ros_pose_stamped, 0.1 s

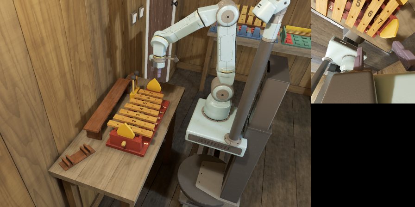R 401 93 278, 0 0 -100, 74 -67 0, 62. Base. Camera 48 1176 979, 25 -74 -62, -93 -35 5
pose: {position: {x: 0.4009, y: 0.0933, z: 0.2778}, orientation: {x: 0.915, y: 0.404, z: -0.001, w: 0.000}}
gripper: {position: 0.0623}
base: {forward: 0.0000, left: 0.0000, turn_left: 0.000}

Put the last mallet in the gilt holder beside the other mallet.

finished: true
